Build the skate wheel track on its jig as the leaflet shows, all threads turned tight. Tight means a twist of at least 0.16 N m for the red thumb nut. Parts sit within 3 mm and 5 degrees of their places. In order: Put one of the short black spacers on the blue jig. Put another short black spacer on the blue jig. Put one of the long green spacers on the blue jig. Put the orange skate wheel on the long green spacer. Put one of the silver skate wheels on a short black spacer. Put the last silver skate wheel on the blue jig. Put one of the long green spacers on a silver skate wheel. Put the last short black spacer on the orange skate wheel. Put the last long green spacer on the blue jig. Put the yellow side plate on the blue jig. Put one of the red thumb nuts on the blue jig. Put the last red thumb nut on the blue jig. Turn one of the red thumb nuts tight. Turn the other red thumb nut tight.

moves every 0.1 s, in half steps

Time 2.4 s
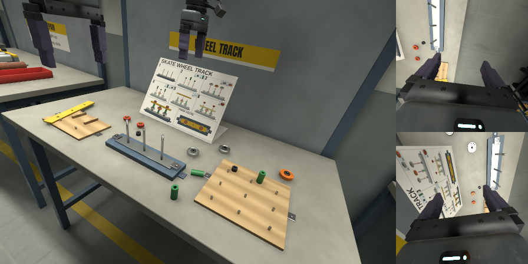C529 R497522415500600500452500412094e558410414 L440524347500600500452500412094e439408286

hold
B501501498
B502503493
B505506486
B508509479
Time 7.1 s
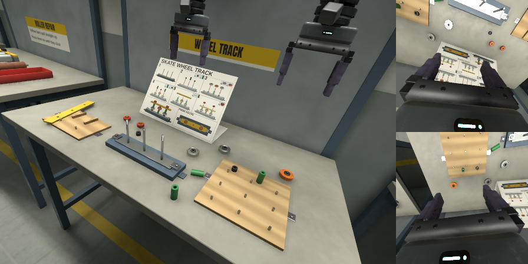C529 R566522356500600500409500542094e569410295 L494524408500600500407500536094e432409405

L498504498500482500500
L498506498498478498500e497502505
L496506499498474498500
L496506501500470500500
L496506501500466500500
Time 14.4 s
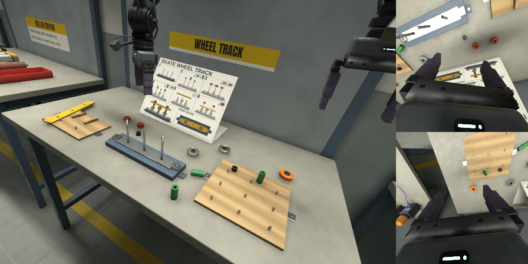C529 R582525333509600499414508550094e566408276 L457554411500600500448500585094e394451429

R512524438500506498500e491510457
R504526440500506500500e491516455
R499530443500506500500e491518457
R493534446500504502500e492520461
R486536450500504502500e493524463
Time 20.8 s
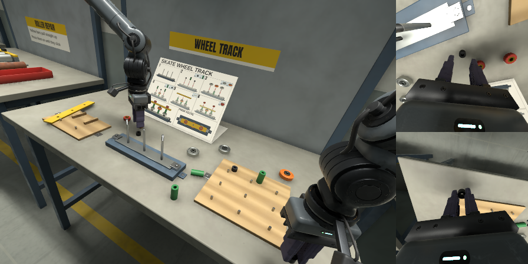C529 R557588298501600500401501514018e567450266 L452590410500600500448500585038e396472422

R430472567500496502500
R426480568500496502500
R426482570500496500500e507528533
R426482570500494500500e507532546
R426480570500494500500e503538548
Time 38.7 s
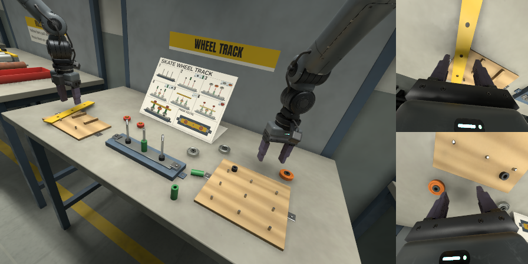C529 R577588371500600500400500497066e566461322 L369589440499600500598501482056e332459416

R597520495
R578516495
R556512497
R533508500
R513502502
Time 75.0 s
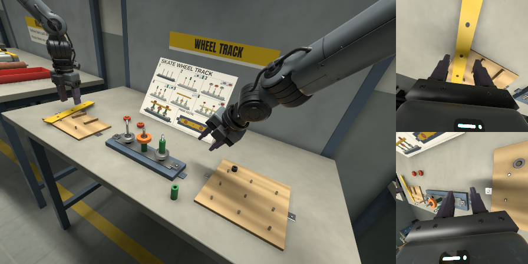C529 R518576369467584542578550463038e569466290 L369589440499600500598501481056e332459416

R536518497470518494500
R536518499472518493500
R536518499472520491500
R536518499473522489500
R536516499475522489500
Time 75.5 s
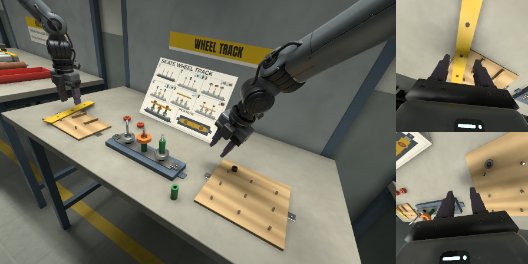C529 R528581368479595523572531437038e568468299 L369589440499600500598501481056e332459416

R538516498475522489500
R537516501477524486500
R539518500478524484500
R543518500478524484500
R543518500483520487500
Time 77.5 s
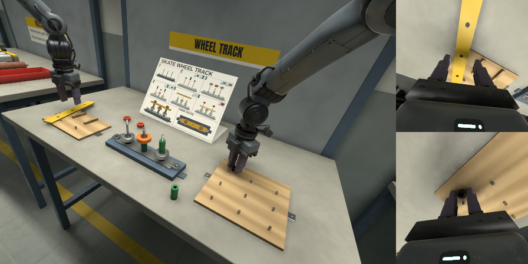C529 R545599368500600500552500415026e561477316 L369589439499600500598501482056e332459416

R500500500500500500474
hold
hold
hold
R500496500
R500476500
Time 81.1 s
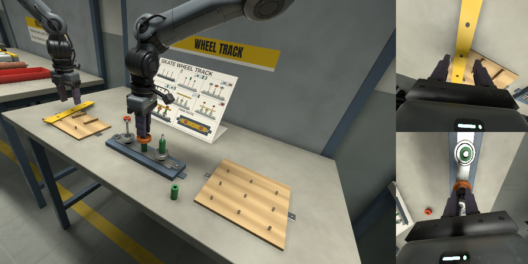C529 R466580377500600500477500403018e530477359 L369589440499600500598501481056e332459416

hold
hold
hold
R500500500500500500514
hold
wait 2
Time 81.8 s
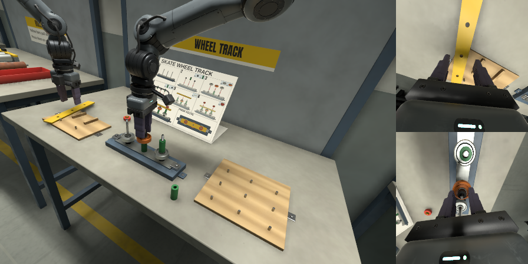C529 R466580377500600500477500403032e530477359 L369590439499600500598501481056e332459416

hold
hold
R500488500500500500506
R502466500
R510450488500506500500
R524448469500514498500
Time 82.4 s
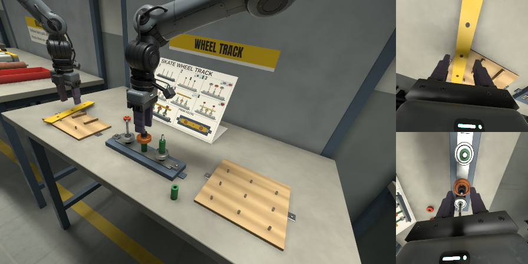C529 R466573376500600500475500403038e532474359 L369589440499600500598501482056e332459416

R536464454500524498500e543482479
R537488450498532500500e545494469
R537504450498534500500
R537508450500534500500
R537510450500536500500
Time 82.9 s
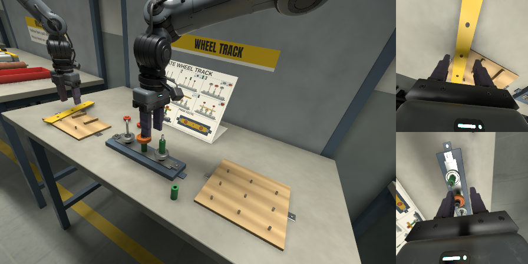C529 R477569363500600500449500414038e544473350 L369589440499600500598501482056e332459416

R539510449500536500500
R539508449500534500500
R537508450500534500500
R537510452500534500500
R537512452500534500500e534496444
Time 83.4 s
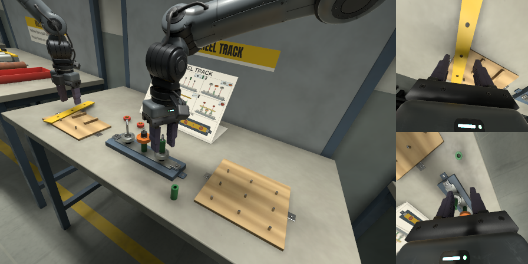C529 R487572349500600500423500436038e555475334 L369589440499600500598501481056e332459416

R535516452500534500500
R534522455500536500500
R531534459500536500500
R528546466500534500500
R518548476500526500500
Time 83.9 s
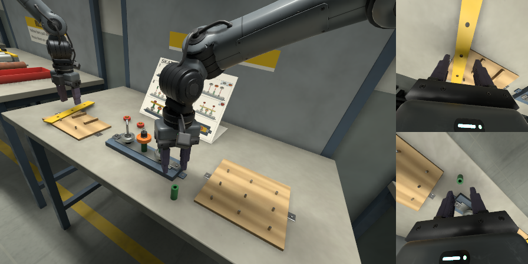C529 R496580337500600500406500465038e561476318 L369590439499600500598501481056e332459416

R510542488500514500500
R503530495500506500500
hold
hold
hold
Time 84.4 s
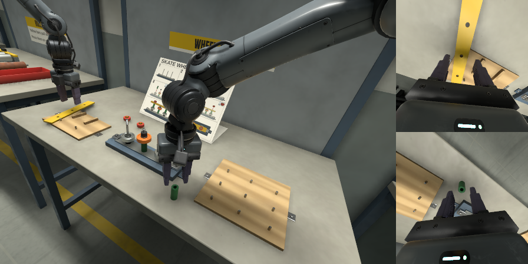C529 R497586335501600500404500472038e561478315 L369589439499600500598501482056e332459416

R500516502
R500532502500500502500e493508505
R498540500
R500540502502500500488
R500534500500500500500
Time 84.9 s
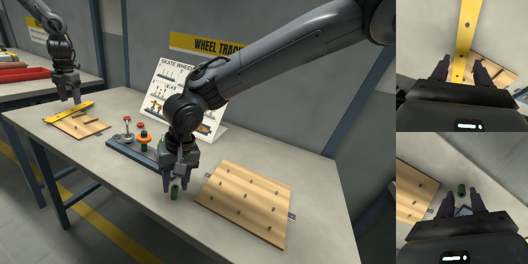C529 R497595336500600500404500472038e559481316 L369589440499600500598501481056e332459416

R500522500
R500510502
hold
R500500500
R500500500500500500474
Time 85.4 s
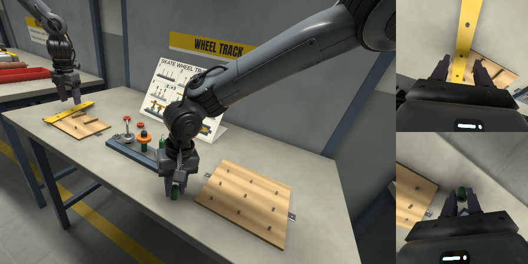C529 R497598336500600500404500472026e558483316 L369589439499600500598501481056e332459416

hold
hold
R500500500
R500496500
R498474502
R493450507
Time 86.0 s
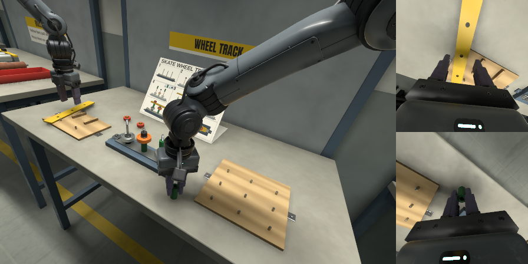C529 R497595336500600500404500472019e559482316 L369589439499600500598501482056e332459416

R475434527500504500500e500486531
R454432548500506500500e483496558
R440442565500508498500e463510579
R431454571500512498500e447516590
R427458574500514500500e439512592
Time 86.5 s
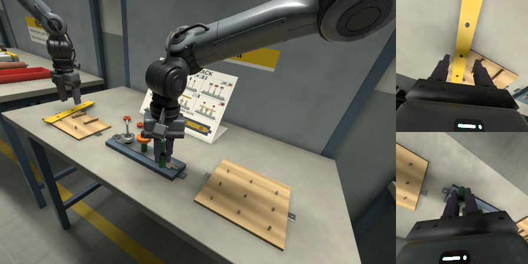C529 R484579349500600501402500478019e552482331 L369589440499600500598501482056e332459416

R429460575498512500500e436502590
R427460576498512500500e430480602
R427460576500512500500e428456608
R429460575500512500500e426446598
R431460573500512500500e424452580
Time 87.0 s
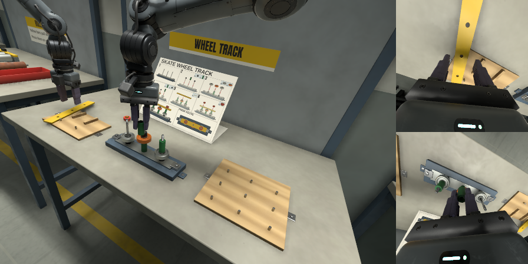C529 R466569368500600500401500489019e533474358 L369589440499600500598501482056e332459416

R431466573500512500500e424454568
R434476568500510500500e425462556
R451492551500506500500e445480533
R471510530e468500513
R488512513e488506502
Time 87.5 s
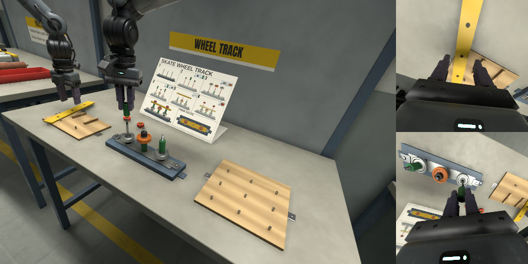C529 R450564385500600500400500497019e516467371 L369589440499600500598501482056e332459416

Re498502500
R500500500
hold
hold
R502508502
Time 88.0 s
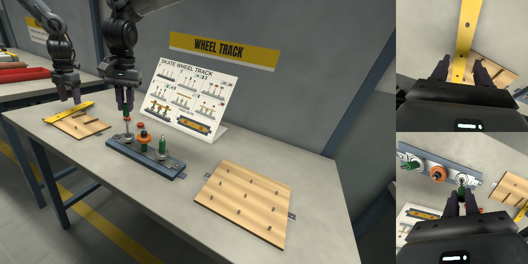C529 R449564386500600500400500497019e515468371 L369589440499600500598501481056e332459416

R502514502
R500518500
R500520500 L500502502
R500528500 L504510520
R500538500 L508522539
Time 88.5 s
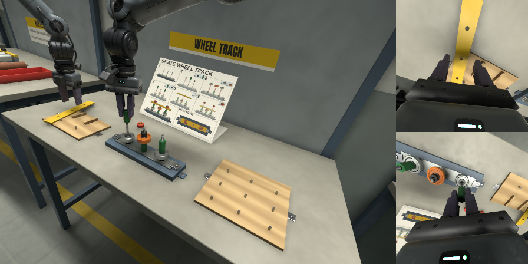C529 R450571386500600500400500497019e514471370 L369591442499600500598501482056e333460416

R500550502 L510532549
R500556500 L507538547500500500490
R500546500 L504536530
R502528500 L502528512
R500514500 L500514502
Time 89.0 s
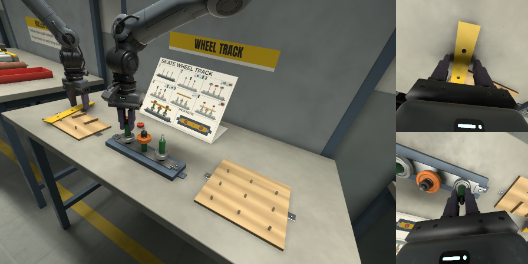C529 R450582386500600500400500497019e512477367 L371600451499600500598501482048e343468419

L500504500
hold
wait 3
R500500500500500500513 L500500500500500500460
L500500500500500500460
L500500500500500500460
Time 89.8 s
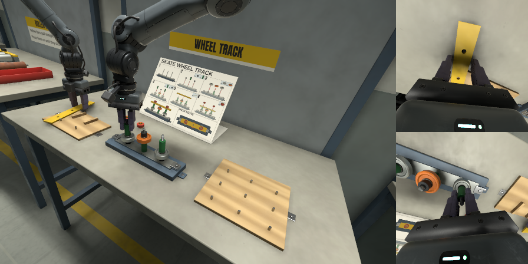C529 R450582386500600500400500497022e512477367 L371600451499600500598501482046e344468419

hold
hold
L500500500500500500490
R500486500500500500540e505488505 L500488500500500500490
R500464500500500500540e512476510 L500466500500500500490
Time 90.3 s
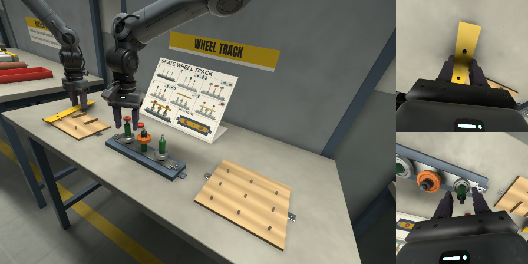C529 R450580386500600500400500497053e512477368 L371598450499600500598501481037e343467419

R516446497500500500534e530468506 L504438499
R540436488e556462497 L511414494
R569446480e576462485 L529412482498492500500
R589468474e588470470 L551428467498482500500
R600482470e591474457 L569448456498474500500
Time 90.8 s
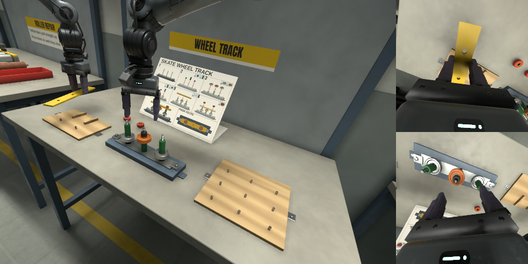C529 R463568382500600500400500497080e528467365 L377579447499600500599501488037e334456418

R602486468e590474449 L575470448500470500500
R600486470e587472444 L578482450500468500500
R600486470e584468438 L579488448498466498500
R600486470e580468431 L581488447498466500500
R598486470e573470426 L579488448500466500500
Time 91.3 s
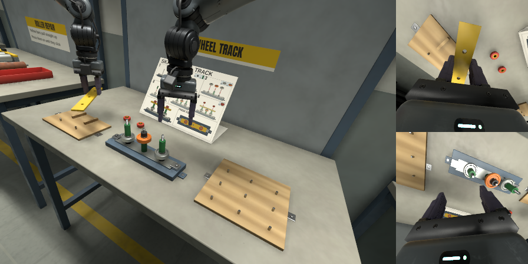C529 R494563373500600500400500497080e552459349 L401573431499600500598501522037e341458422

R598486470e564468424 L579488446500466500500
R600486470e561466417 L579488448498464500500
R600486472e554470412 L581488447498464498500
R600486470e546470411 L579490448500466500500
R596486471e538472413 L577488448500466500500
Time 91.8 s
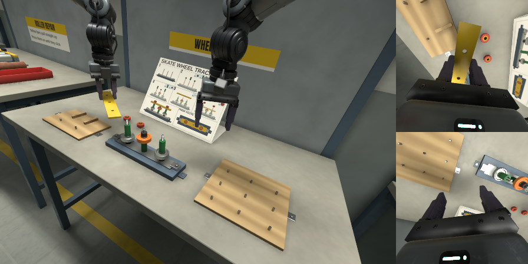C529 R521559364500600500400500497080e567451326 L422570417499600500585500553037e357464425

R595486473e530474416 L579488448498466500500
R579488476e522478428 L579488448498466500500
R556492483e511488453 L579488448500466500500
R531496492e506492476 L577486448500466498500
R512498498 L577488448500466498500e587506495
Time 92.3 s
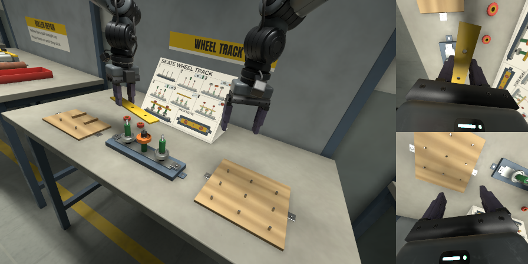C529 R537557360500600500400500497080e572446310 L444567402500600500563500578037e378470425

L578492450500468500500e596496493
L578498450498474500500e597492487
L563508459498482500500e580494484
L540516474500490498500e550502486
L516516489
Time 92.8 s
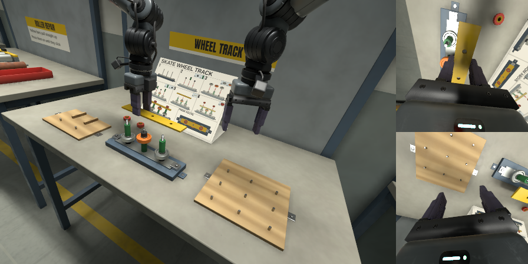C529 R537557360500600500400500497080e572446309 L461569391500600500548500588037e401469422

L504508497
hold
L500498500500500500500
hold
L500500500
L496502491
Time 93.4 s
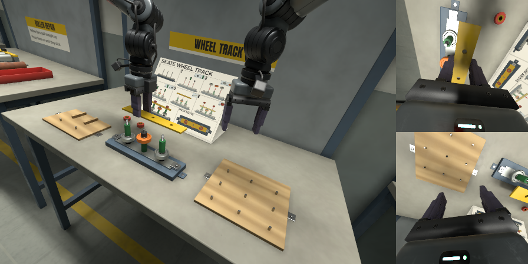C529 R537557360500600500400500497080e572446309 L461569391500600500548500588037e401470422

L486504472
L478506462
L476506464
L484508473500498500500
L491510484
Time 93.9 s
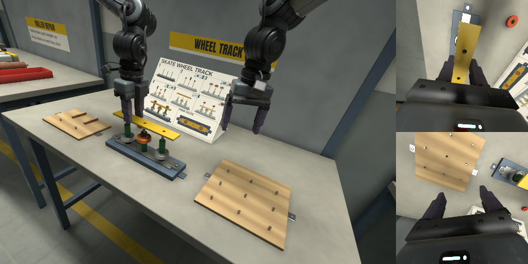C529 R537557360500600500400500497080e572446309 L456571383500600500548500588037e400473421

L496514491
L498516498
L500520500
L500522500
L500516500
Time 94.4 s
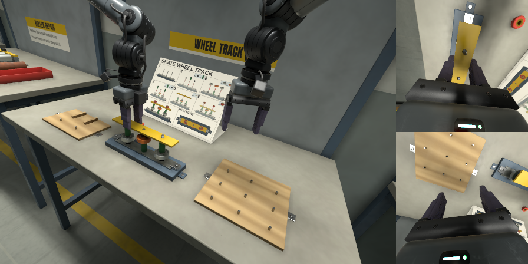C529 R537557360500600500400500497080e572446309 L455577382500600500547500588037e400476419

hold
hold
hold
L502500500500500500513
hold
L500500500
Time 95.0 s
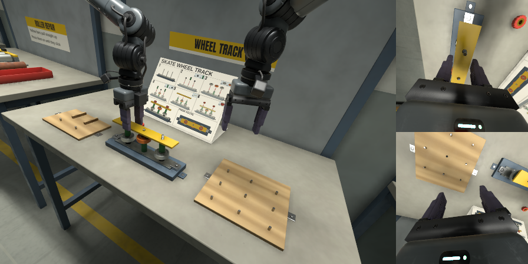C529 R537557360500600500400500497080e572446309 L455577382500600500547500588049e400477419

hold
hold
hold
L500488500
L500466502
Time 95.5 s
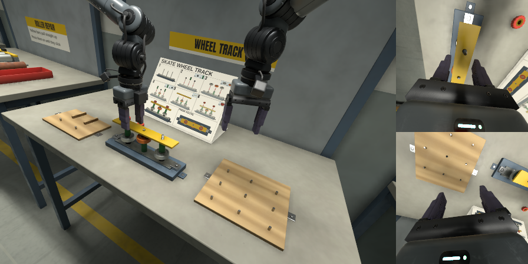C529 R537557360500600500400500497080e572446309 L455575382500600500548500588050e400476419

L498454519500496500500
L494456542500486500500
L493474555500476500500e473474520
L491496555500470500500
L492512553500466500500
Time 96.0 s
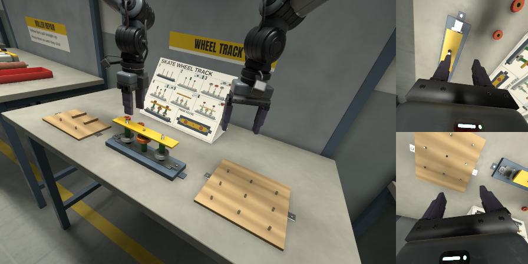C529 R537557360500600500400500497080e572446309 L454568393500600500533500595050e394470424

L492516553500466500500
L494516552500466500500
L492516553500466500500
L492518553500466500500
L492518553500464500500
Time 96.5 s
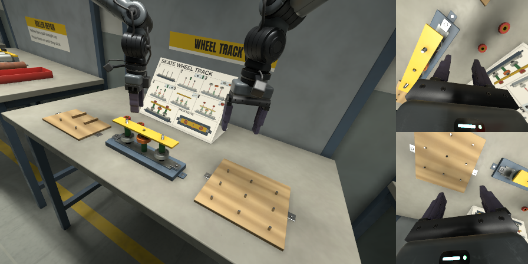C529 R537557360500600500400500497080e572446309 L452573407500600500500500600050e388472424

L494518550500464500500
L494522550500466500500
L493526548500466500500
L494532544502466500500e499510494
L495538538502466500500e504514491
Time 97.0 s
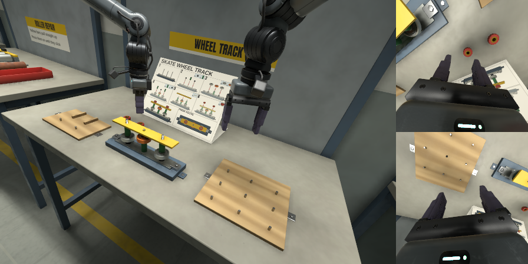C529 R537557360500600500400500497080e572446309 L450579421500600500467500594050e386475423

L496546531500466500500e508520488
L496548521500472500500e507526486
L500540512502484500500
L501528504
L500512502500498500500
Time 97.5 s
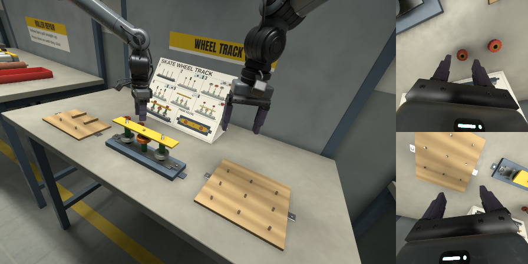C529 R537557360500600500400500497080e572446309 L449590426499600500448500586050e388480420

hold
hold
hold
L500514500
L500530500500500498500
L500540500
